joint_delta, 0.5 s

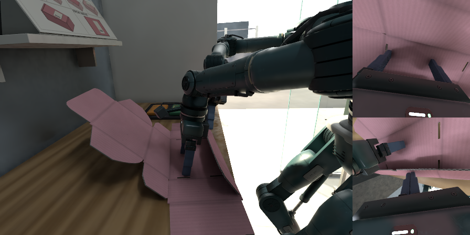R joints 91 19 -101 99 -92 49 -109, 436 80 70, 9 50 -86, 19 -86 -48, 0. L joints 87 43 -101 98 -104 73 -113, 505 197 16, 18 2 -98, 14 -99 0, 100. Torso joints 348. Base. Camera 453 685 303, 14 -94 -32, -99 -13 -5

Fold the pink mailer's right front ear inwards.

R464640475670462450533505 L491499495495498491491500 B500500500
